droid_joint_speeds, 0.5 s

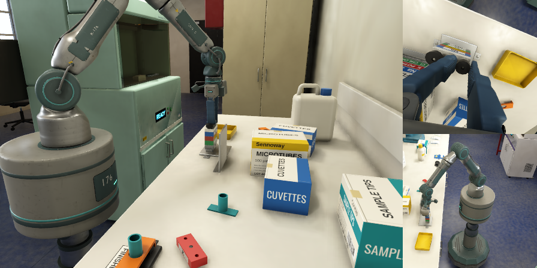R joints -34 31 104 0 44 37, 478 307 119, 1 1 -100, 5 100 1, 28. Torso joints 254. Camera 626 -776 399, -17 94 -30, 98 18 -1

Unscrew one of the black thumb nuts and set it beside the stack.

[0.00, -0.05, 0.10, 0.00, -0.04, -2.11, 0.79, 0.000]
